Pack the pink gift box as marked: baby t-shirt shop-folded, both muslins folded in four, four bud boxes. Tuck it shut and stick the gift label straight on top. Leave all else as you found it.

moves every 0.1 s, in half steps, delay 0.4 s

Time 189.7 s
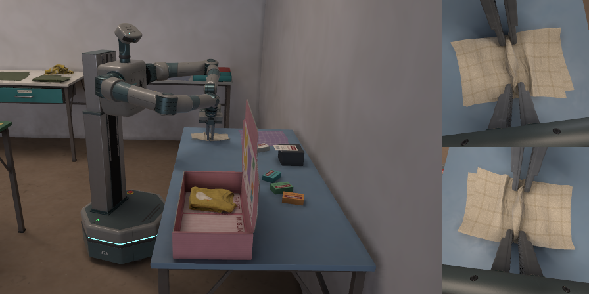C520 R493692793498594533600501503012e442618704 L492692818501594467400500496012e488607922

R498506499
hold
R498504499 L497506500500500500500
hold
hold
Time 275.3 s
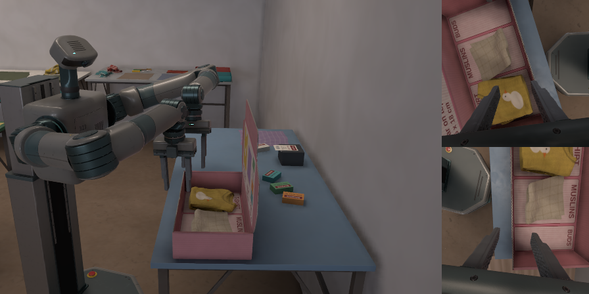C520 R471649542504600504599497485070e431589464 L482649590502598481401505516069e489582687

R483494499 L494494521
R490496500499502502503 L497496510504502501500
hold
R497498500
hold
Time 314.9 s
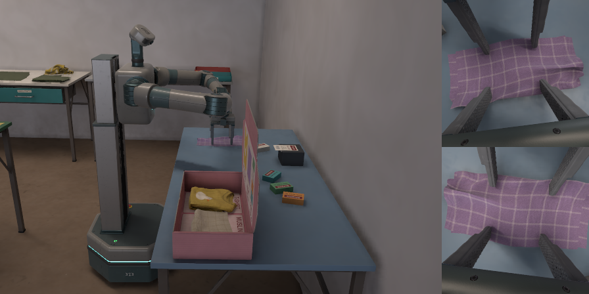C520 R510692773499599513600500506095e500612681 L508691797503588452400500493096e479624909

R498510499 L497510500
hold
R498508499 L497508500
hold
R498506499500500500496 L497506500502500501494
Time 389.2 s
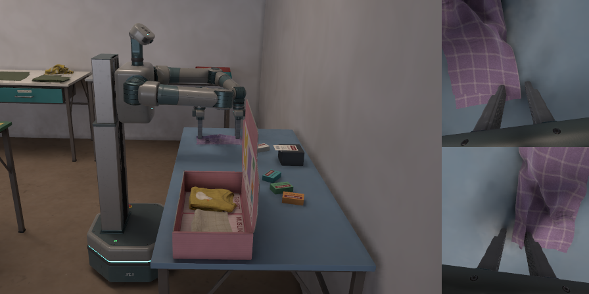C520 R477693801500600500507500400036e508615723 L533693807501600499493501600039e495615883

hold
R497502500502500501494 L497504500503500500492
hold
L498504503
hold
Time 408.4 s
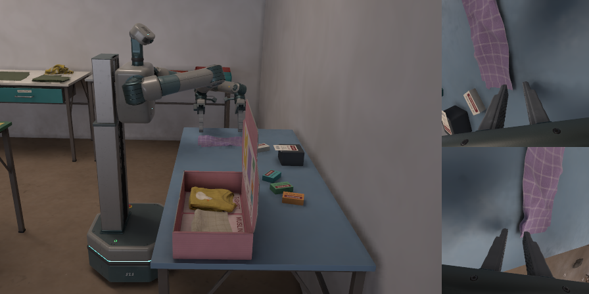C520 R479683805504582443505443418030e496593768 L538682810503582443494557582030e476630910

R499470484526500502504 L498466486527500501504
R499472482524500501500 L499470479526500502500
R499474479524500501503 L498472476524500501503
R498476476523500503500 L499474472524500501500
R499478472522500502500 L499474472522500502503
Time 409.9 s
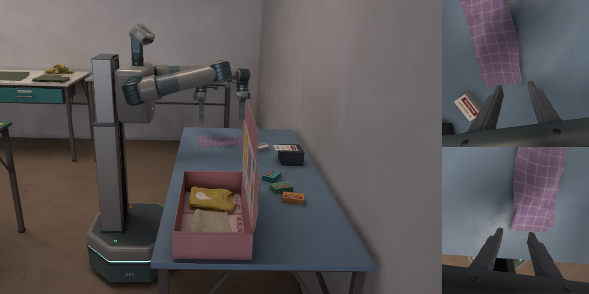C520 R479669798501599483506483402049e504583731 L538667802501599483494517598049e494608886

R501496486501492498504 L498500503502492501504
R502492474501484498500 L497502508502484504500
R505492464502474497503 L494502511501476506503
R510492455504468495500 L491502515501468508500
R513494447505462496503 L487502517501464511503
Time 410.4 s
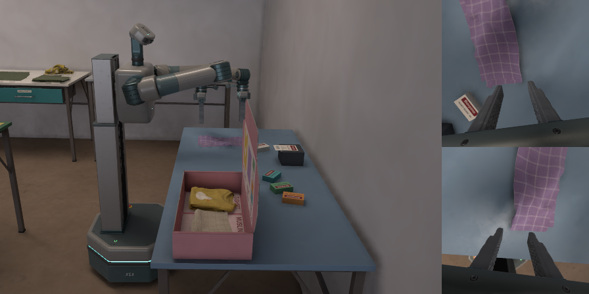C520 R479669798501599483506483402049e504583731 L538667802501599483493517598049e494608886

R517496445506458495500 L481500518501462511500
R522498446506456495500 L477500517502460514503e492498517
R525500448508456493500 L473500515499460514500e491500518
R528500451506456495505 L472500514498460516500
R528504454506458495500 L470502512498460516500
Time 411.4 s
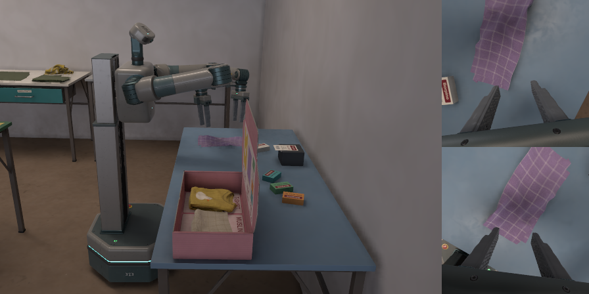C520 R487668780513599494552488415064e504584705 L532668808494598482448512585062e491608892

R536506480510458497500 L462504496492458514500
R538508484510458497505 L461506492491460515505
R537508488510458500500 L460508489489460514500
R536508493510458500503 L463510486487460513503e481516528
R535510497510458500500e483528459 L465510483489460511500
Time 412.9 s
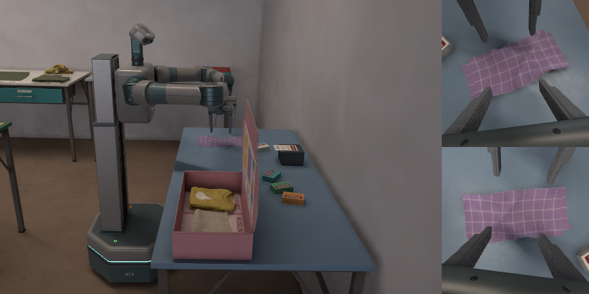C520 R509675773503597525599500489093e495600673 L512675802496589455401501511093e479617909

R499506504500496500503
R499500502
hold
hold
hold
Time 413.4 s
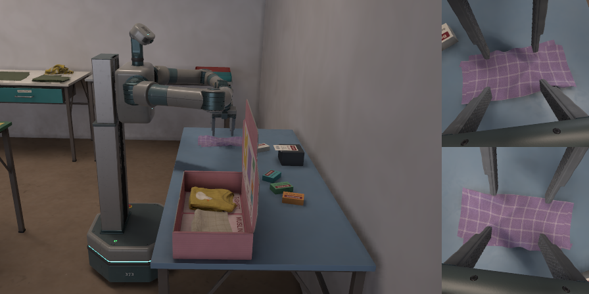C520 R511680777497596527600501507093e497605675 L509680797503587451400499492096e479622909

hold
R498502499 L497502498
R498506499 L498506496
R497516500503502500500 L496514495
R497526500 L498522493500502500500
R497534500503502500500 L498532493
R497540500503502500500 L499538494
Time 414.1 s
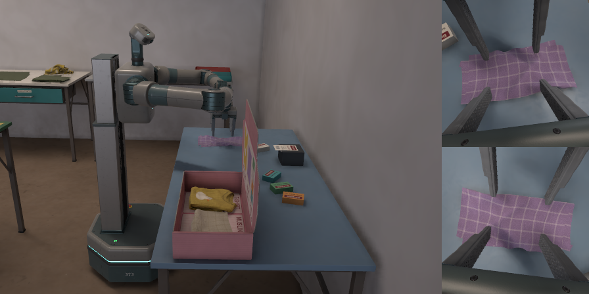C520 R511680777497596527600501508096e497606676 L509680797503587451400499492096e478622909

R497540500 L498538496500502500500
R497536500 L497534498
R497526500 L498526499e502510494
R497516500 L500518500
R498508499
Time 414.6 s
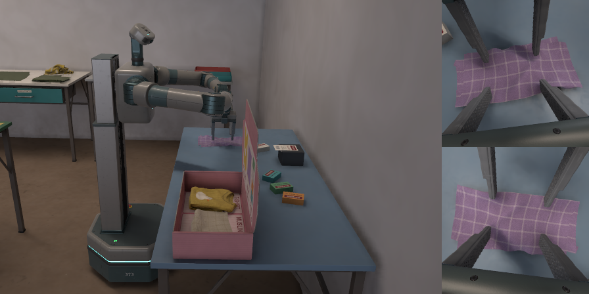C520 R511687777497596529600501507096e497610675 L509686796503587451400499493096e479625908

R498504499
L497500500
hold
hold
hold
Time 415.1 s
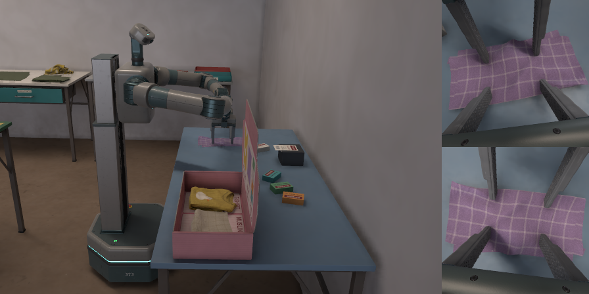C520 R511692777498596529600501506096e497613675 L509691795502587451400499494096e479627908

hold
R497500500 L498500499
R497504500 L498504499
R497508500 L498508499
R498510499 L497510500
L497512500
L497510500
hold
R498508499 L497508500
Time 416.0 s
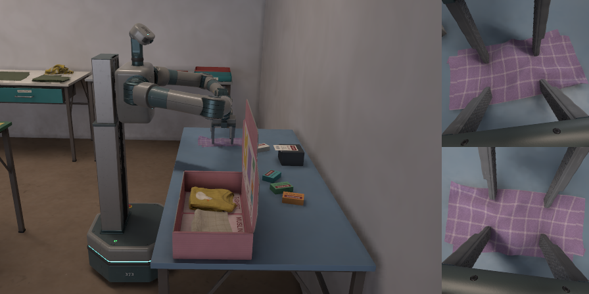C520 R511692777498596529600500506096e497614675 L509691795503587451400499494096e479628908

R498506499
R498506499499500502494 L497508500502500501494
hold
R497506500
hold
L497506500502500501497
R497506500500500503497
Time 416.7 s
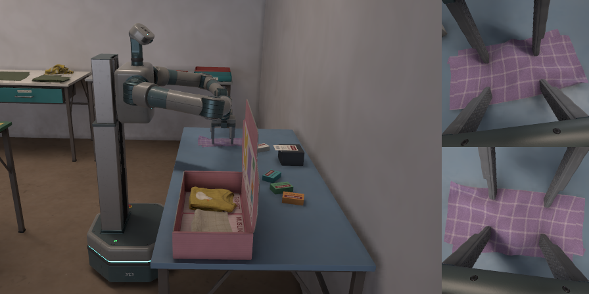C520 R511692777499596530600500506092e497614675 L509692795503587451400500494095e478628908

L497508500
hold
R496506499500500503496 L497508500500500503496
hold
hold
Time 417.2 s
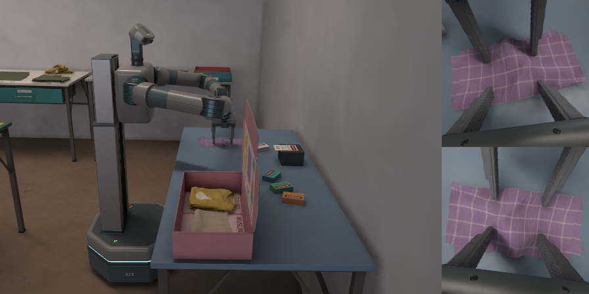C520 R511692777499596529600500506088e497614675 L509692795503587451400500494088e478628908

L496508499502500501500
R496506499499500502496 L496508499502500501496
hold
L497508500502500501497
R496508499 L497506500502500501490
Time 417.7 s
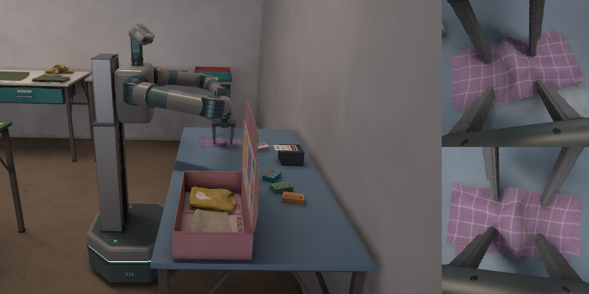C520 R511692777499595530600500506084e497614675 L510692795503587451400500494084e478628908

L497508500
R496506499 L497508500500500503509
hold
hold
L497508500502500501500
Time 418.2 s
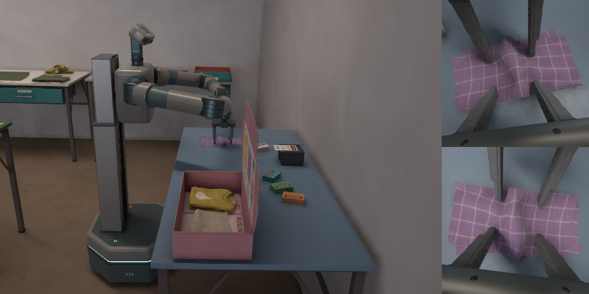C520 R511692777499596529600499506080e497614675 L509692795503587451400500494071e478628908

R496508499
hold
hold
hold
R496506499
hold
hold
hold
R496508499
hold
hold
R496506499
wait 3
R496508499
hold
hold
R496506499
hold
hold
R496508499
hold
hold
R496506499
hold
hold
R496508499
hold
R496506499
hold
hold
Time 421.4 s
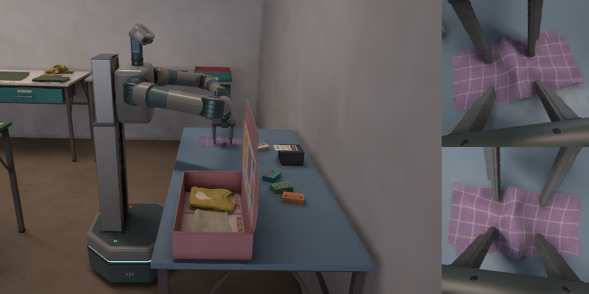C520 R511692777499596529600499506080e497614675 L509692795503587451400500494080e478628908

R496508499
hold
hold
R496506499
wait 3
R496508499
hold
R496506499500500503494 L497508500502500501496
hold
hold
R496508499
R496508499499500502497 L497508500500500503496
R496506499499500502496
R496506499499500502494 L497508500502500501494
hold
L497508500502500501497
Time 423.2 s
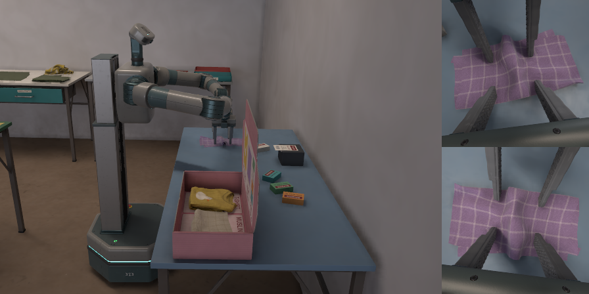C520 R511692777499595530600500506074e497614675 L509692795503587451400500494076e478628908

R496508499500500503497
hold
hold
R498506499499500502496 L497508500502500501496
hold
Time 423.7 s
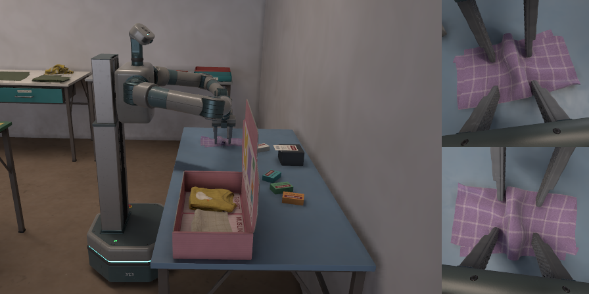C520 R511692777499596529600499506066e497614675 L509692795503587451400500494064e478628908

R496506499499500502494 L497508500500500503494
hold
R496506499500500503497 L496508499502500501497
L496508499502500501500
R496508499500500503495 L496508499502500501494
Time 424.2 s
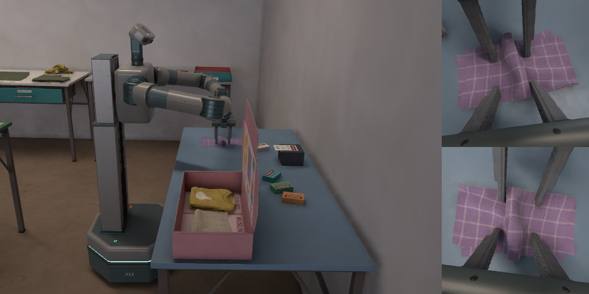C520 R511692777499596530600499506060e497614675 L510692795503587451400500494061e478628908

R496508499
R496506499499500502496 L497508500500500503497
hold
R496506499499500502491 L496508499502500501491
hold
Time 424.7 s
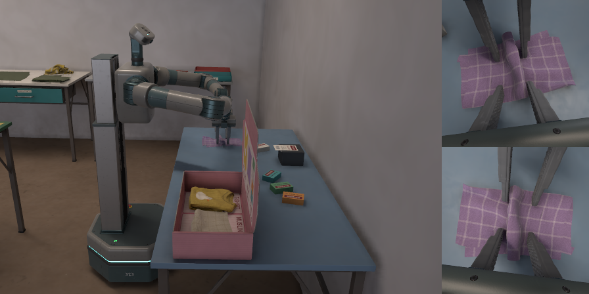C520 R511692777499595530600500506047e497614675 L510692795503587451400500494047e479628908

R496508499 L494508501502500501497
L496508499500500503490
R496506499500500503493 L497508500500500503497
hold
R496506499500500503496 L497508500502500501496
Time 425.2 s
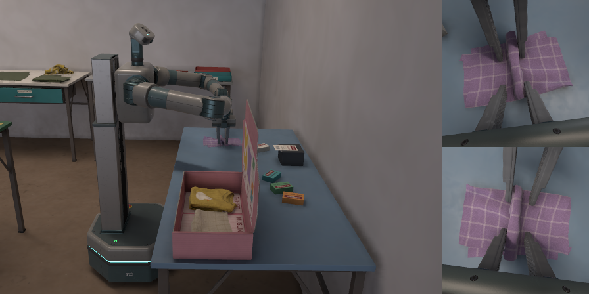C520 R511692777499596529600499506035e497614675 L510692795503587451400500494035e479628908

hold
L496508499502500501497
R496508499
R496508499499500502493 L494508501502500501497
R496506499
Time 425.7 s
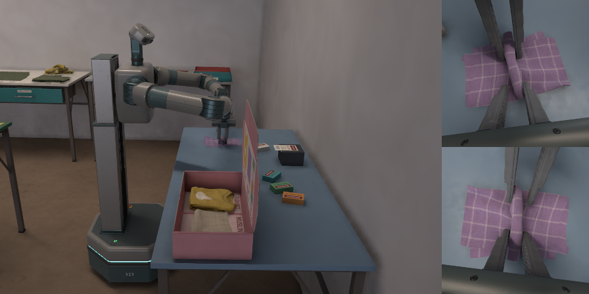C520 R511692777499595530600500506025e497614675 L510692795503587451400500494026e478628908

R496506499499500502496 L496508499502500501492
hold
R496506499500500503492 L497508500502500501496
R496506499500500503492
R497506498499500502495 L497508500502500501497
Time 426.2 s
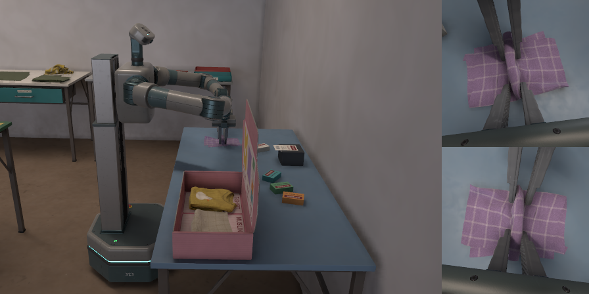C520 R511692778499595530600499506018e497614675 L510692795503587451400500494021e479628908

hold
R497508498499500502493 L499508502500500500491
hold
R497506498
L497508500502500501500
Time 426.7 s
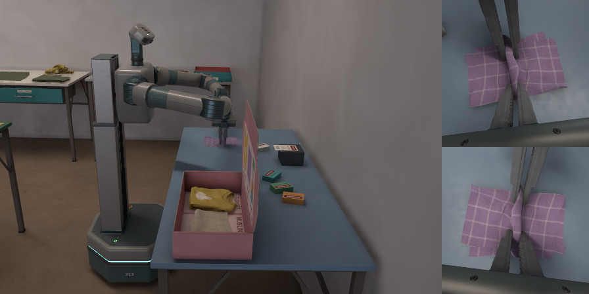C520 R511692778498595530600500506014e497614675 L509692795503587451400500494009e479628908

hold
L497510500
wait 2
R497504498 L497506500
R496498499 L499500502
R496490499 L499490502
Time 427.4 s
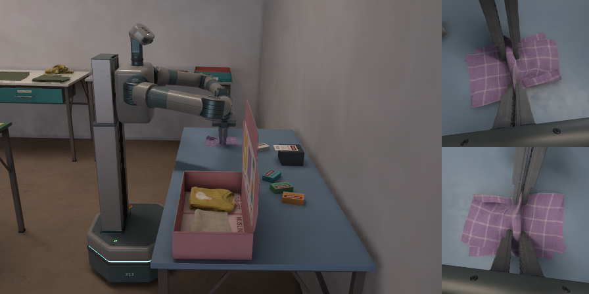C520 R511692777498596530600500506013e497614675 L509691795503587451400500494004e479628908

R496478499 L499478502503500500500
R497464500 L499464502
R497456498 L497456500
R497452498 L497452500
R497452498 L496452502
R497452498 L496452502
R496452499 L496450502
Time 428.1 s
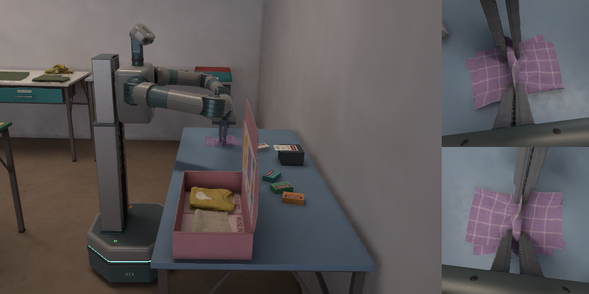C520 R511689778498596529600501506013e497613675 L510688795503588452400500494003e479627908

R494450498 L494452501
R494450498 L493452502
R495450496 L493452502
R495452496 L493452502
R492452497498500499500e497468498 L493452502501500498500e502468501
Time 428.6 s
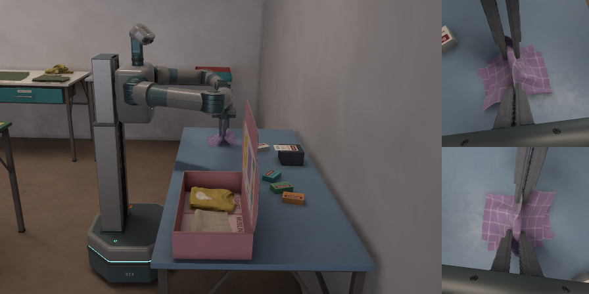C520 R510679777498596529600501506013e496608674 L509678796503588452400500494003e480621908

R491452495500500497500e495468496 L490452503
R488452496499500494500e493466492 L488452503501500496500
R485454496 L483454502501500496500
R482454497499500494500 L480456502502500494500
R480454497 L480456502
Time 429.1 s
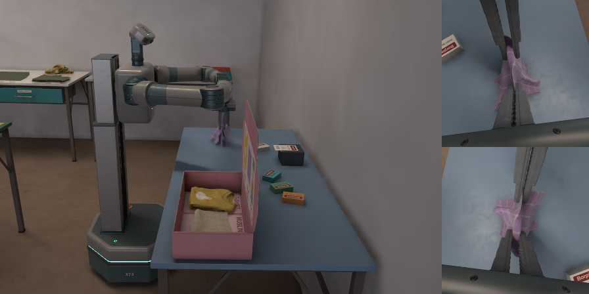C520 R509669777498596529600500506013e496602674 L508669796503588452400500494003e480616908

R478454496501502496500 L479456501501500496500
R478456496501502496500 L479456501501500496500
R478456496499500494500 L479456501501500496500
R480454497499500494500 L479456501502500494500
R480454497501500493500 L480456502501500493500
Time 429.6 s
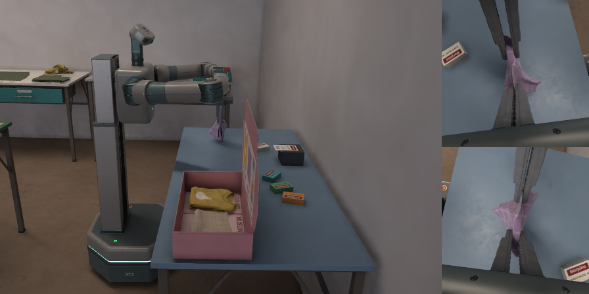C520 R506660777501596529600497506013e495595673 L505659795506588452400503494003e480610909

R481454495501500493500 L480456502501500493500
R482454497502500491500 L482454501501500493500
R482454497499500492500 L482454501502500491500e495464504
R482454497500500490500 L482454501502500491500
R482454497500500490500e488464499 L483454502502500491500
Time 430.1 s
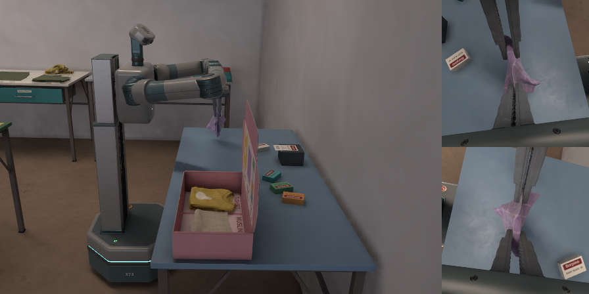C520 R502651777505595530600493506013e493589672 L501651795510587452400508494003e479604909

R485456496e488468496 L483458502502500491500
R487462497501500493500 L486462502501500493500
R490470497 L489472501
R492480497 L493480502501500496500
R495488496500500497500 L496488502
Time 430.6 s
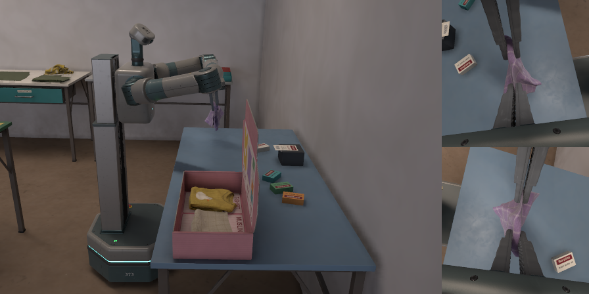C520 R499642777511595530599486506013e491583672 L498641795515587453401514494003e478597910

hold
hold
hold
hold
hold
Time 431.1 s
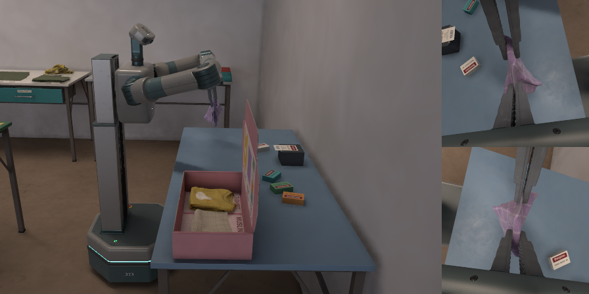C520 R498637777514594530598483506013e490578672 L497636795518586453402517494003e478593910

hold
R497496498 L496498502
L496496502
R496492499 L494494501
R494490498 L494490501
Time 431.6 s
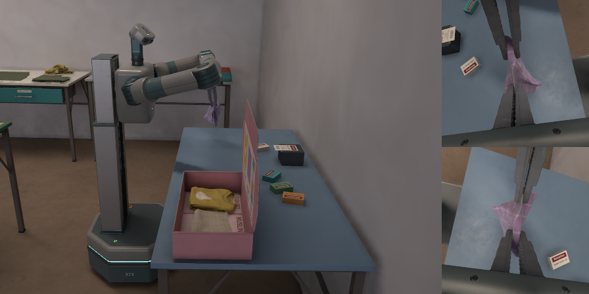C520 R498637776514594530598483506013e490578672 L497636795518586453402517494003e478593909

R494488498500502500500 L493488499
R494488498 L493488499
R494490498 L493490499
R496492499 L494492501
hold
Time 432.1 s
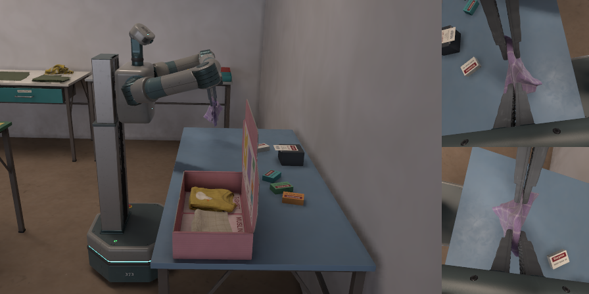C520 R497636777514594530598483506013e489578672 L496635795518586453402517494003e478592909

hold
hold
hold
B500498500
B499494500
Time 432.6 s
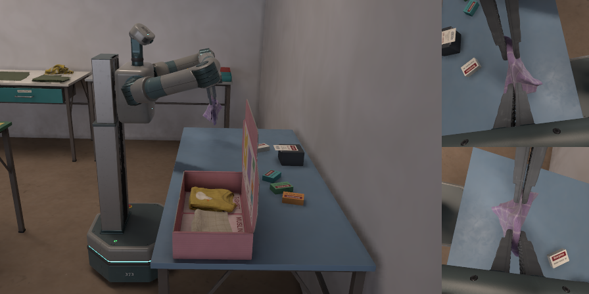C520 R497635776514594530598483506013e489577672 L495634795518586453402517494003e478591909

B499489500
R496498495 L498498496500500500500 B498483499
L498498496 B497477499
B496471499
B496466499
B495461499
B495456499
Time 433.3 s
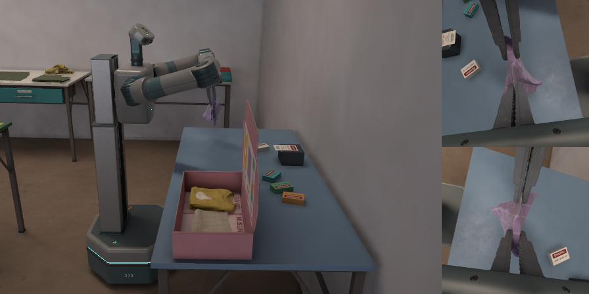C520 R496635773515594530598483506013e489576667 L495634791518586453402517494003e477591905

B494451498
B494447498
B493444498
B493440498
B492437497
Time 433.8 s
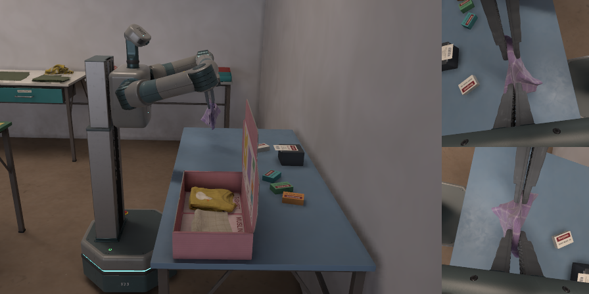C520 R494634753515594530598483505013e487576648 L493634771518586453402517494003e476591885

B492434498
B491431498
B491429498
B491428497
B491427497
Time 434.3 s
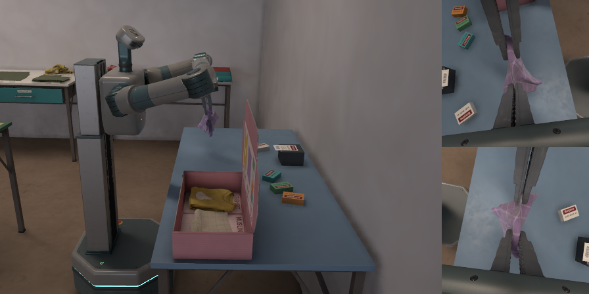C520 R492634721515594530598483504013e483576616 L491634739517586452402517495003e475591853

B491426497
B491425497
B491426497
B491427498
B491428498
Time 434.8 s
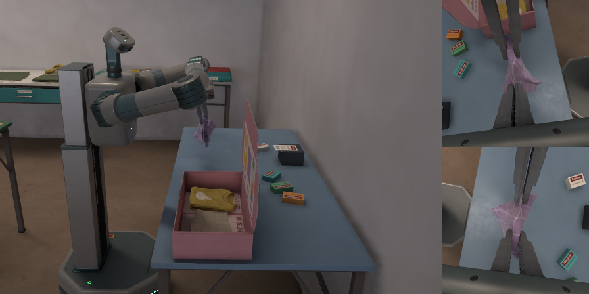C520 R488634681515594530598483503013e478576576 L487634699517586452402517496003e472591814

B491429498
B492432497
B492435497
B492437498
B493440498
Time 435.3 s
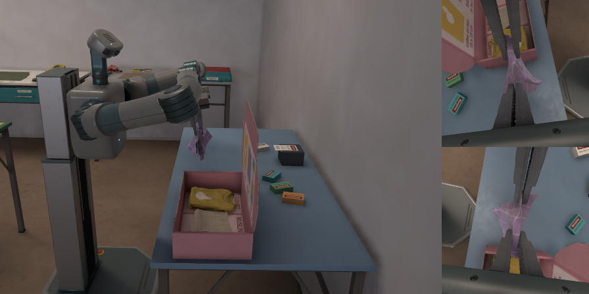C520 R484634640515594530599483502013e473577535 L483634658516586452402517497003e469591773

B494444498
B494448498
B494453499
B494457499
B495462498
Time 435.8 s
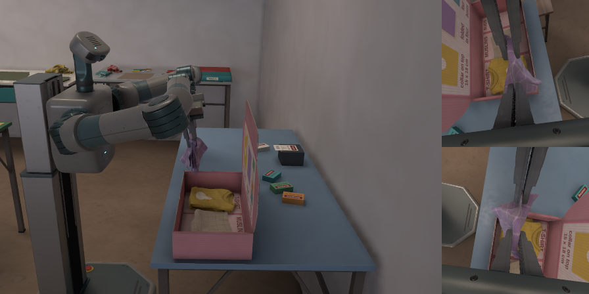C520 R480634604516594530599483502013e468577500 L479634622516586452401517498003e466591737

B496467498
B497473499
B497478500
B498484500
B499489499
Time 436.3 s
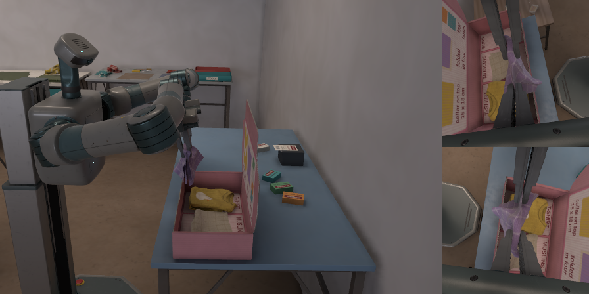C520 R476635578516594530599483501013e464577474 L476634596516586452401517498003e464591712

hold
hold
hold
hold
hold
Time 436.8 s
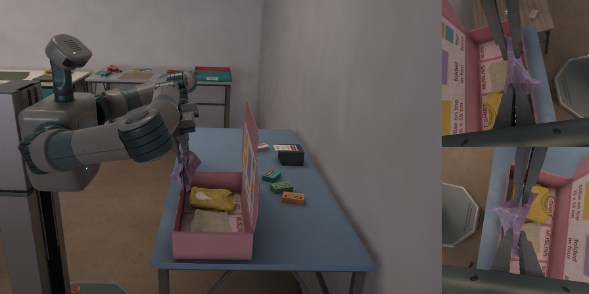C520 R475635567516594530599483501013e463577463 L475634585516586452401517499003e463591701

hold
hold
hold
hold
hold
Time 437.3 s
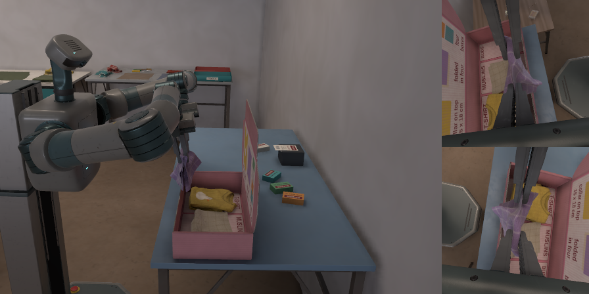C520 R475635567516594529599483501013e463577463 L475634585515586452401517499003e463591701

hold
hold
L498498499
R502498497 L502498497
R508498493500500497500 L506498495500500497500
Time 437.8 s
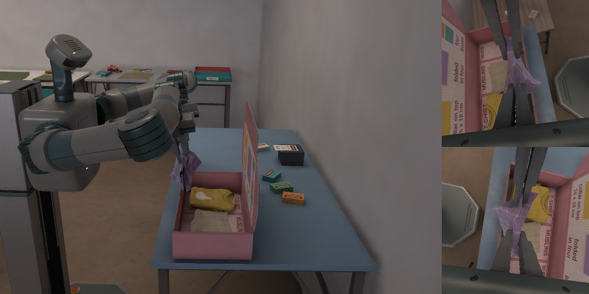C520 R475635567516594529599483501013e463577463 L475634585515586452401517499003e463591700

R517498488501500496500 L517498488501500496500
R526500482501500493500 L526500482501500493500
R536500477500500490500 L537500475500500490500
R544502473499500489500 L544502473499500489500
R548502471500500487500 L548502471500500487500
